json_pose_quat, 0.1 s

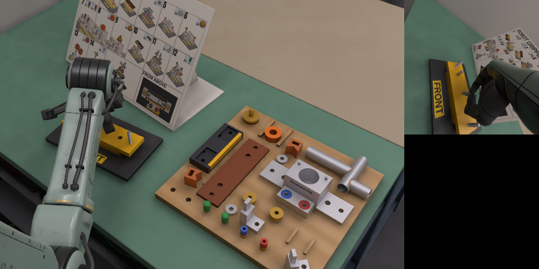R 636 200 74, 10 -11 -99, 80 61 1, 0, tips 22 42 128, 25 65 130, 8 52 81, -14 50 72. Base. Camera 15 -265 819, 64 25 -73, 36 -93 -1
{"arm": {"position": [0.636, 0.200, 0.074], "rotation": [0.068, 0.443, 0.894, -0.026], "gripper": 0.000, "thumb": [0.022, 0.042, 0.128], "index": [0.025, 0.065, 0.130], "middle": [0.008, 0.052, 0.081], "ring": [-0.014, 0.050, 0.072]}, "base": [0.000, 0.000, 0.000]}

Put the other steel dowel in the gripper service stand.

{"arm": {"position": [0.636, 0.202, 0.077], "rotation": [0.119, 0.389, 0.913, -0.038], "thumb": [0.023, 0.045, 0.128], "index": [0.025, 0.063, 0.129]}}
